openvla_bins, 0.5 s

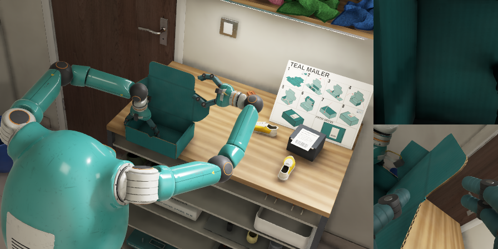R 49 -143 1924, -84 -29 46, 32 -95 -1, 58, tips 0 -38 145, 12 37 147, -12 37 147. L -188 15 2081, -1 59 81, 89 38 -26, 126, tips 0 76 145, 12 -74 147, -12 -74 146. Base. Camera 2261, 6 -76 -64

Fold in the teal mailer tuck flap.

110 118 136 169 143 106 118 128 128 128 128 128 128 128 128 128 128 128 128 128 128 128 238 128 128 128 128 128 128 128 128 128 128 128 128
